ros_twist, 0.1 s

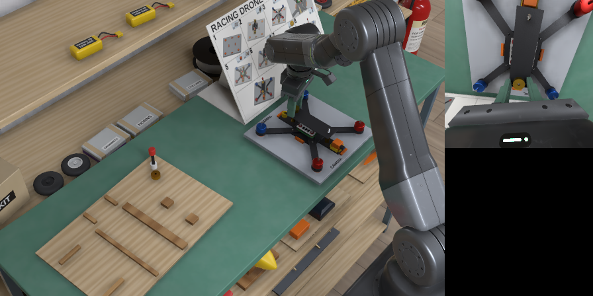R 595 -253 928, 0 0 -100, -24 97 1, 33. Base. Camera -73 733 2004, 47 -50 -73, -72 -70 1

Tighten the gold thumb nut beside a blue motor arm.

twist: {linear: {x: -0.006, y: 0.000, z: 0.000}, angular: {x: 0.00, y: 0.00, z: 2.04}}
gripper: {position: 0.033}
cmd_vel: {linear: {x: 0.000, y: 0.000}, angular: {z: 0.00}}
